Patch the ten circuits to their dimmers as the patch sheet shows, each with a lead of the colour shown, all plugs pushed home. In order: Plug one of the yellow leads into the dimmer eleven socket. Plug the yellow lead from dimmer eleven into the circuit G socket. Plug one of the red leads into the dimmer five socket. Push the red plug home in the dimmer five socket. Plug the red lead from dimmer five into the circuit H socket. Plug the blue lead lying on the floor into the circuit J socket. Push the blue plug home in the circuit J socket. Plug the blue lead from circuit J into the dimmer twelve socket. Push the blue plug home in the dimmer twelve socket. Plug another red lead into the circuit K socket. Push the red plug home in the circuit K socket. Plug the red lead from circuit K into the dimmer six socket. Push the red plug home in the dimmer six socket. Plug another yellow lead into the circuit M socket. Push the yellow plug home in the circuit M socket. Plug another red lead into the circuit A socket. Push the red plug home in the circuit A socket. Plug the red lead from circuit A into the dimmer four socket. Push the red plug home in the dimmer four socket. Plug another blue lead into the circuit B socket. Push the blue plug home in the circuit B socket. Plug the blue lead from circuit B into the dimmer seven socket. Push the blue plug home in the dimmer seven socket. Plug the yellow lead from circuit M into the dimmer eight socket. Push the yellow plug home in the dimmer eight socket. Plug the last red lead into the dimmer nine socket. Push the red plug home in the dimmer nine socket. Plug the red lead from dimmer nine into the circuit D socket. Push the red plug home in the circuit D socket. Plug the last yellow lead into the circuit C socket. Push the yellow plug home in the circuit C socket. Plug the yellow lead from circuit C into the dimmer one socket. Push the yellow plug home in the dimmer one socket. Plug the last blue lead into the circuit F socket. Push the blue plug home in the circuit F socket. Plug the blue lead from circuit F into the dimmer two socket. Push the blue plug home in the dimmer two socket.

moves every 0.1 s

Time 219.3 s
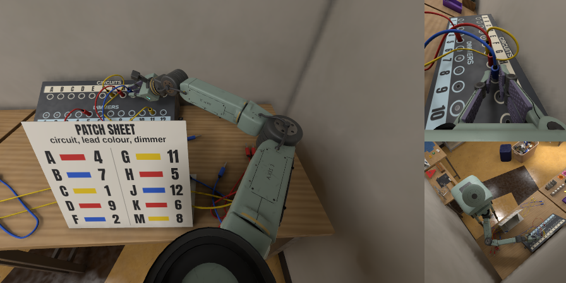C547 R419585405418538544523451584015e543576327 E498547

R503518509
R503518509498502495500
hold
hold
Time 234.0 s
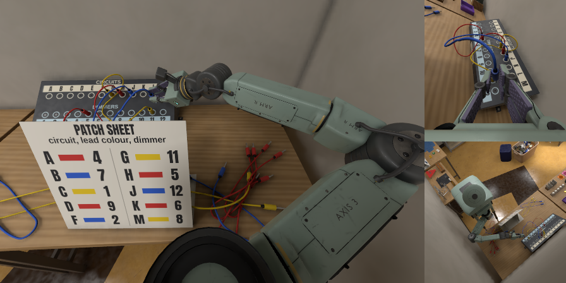C547 R452572373421543545522451585015e573553291 E498547

R499512507
R499516509
R499520511499500499500
R499522513
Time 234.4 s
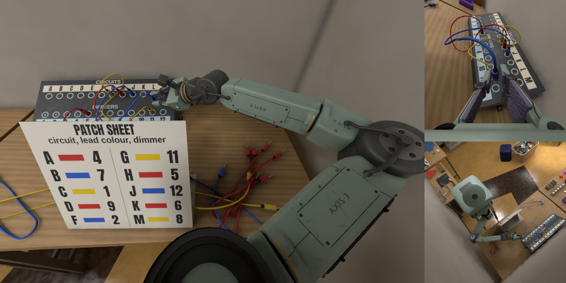C547 R452579377422544545522452585015e572555294 E498547

R499521513
R499520511500501500500
R500516509
R500512507
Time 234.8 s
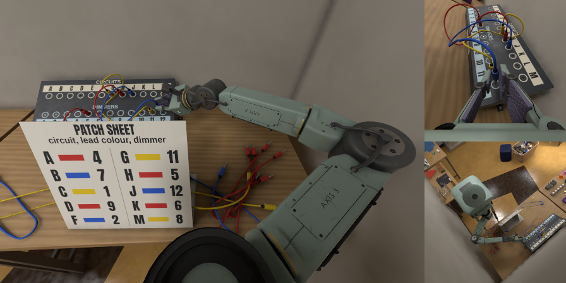C547 R452587381423545545522452585015e571558298 E498547

R500510506
R500509505
R501510506
R501512507
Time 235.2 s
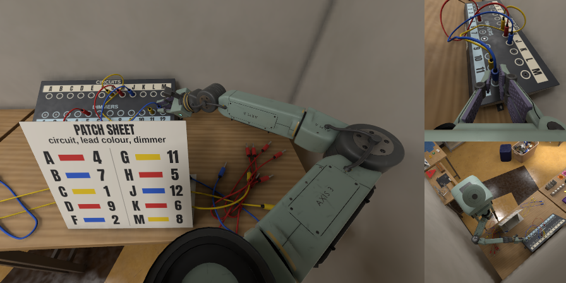C547 R452591384423544545522452585015e570561300 E498547

R501513507
R502515507
R502511505
hold
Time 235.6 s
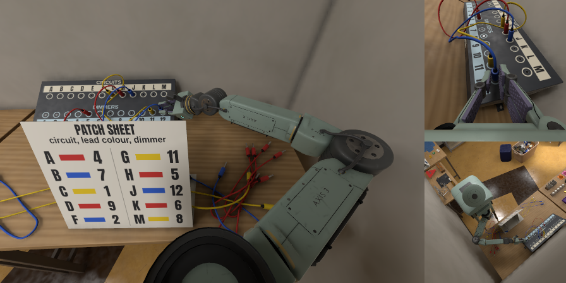C547 R452594386422543545522452585015e570566301 E498547

R501507503
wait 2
R501504501
R500502500
R500501500
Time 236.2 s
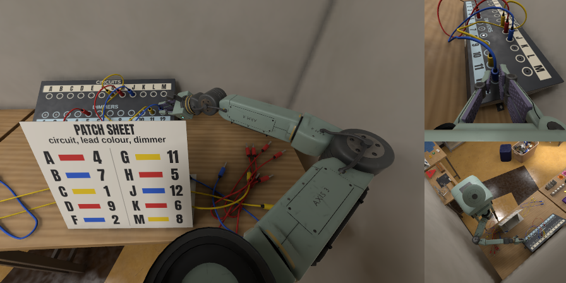C547 R452594386422543545522452585015e570565301 E498547

R500501500499500499510
R500501500499500499507
R500500500
hold
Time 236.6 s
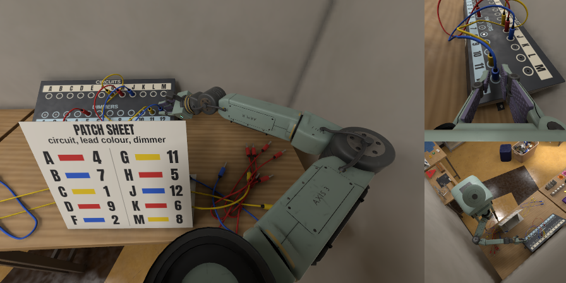C547 R452595386423545545522452585022e570564301 E498547

R500498499
R498494497
R495489494
R494486493
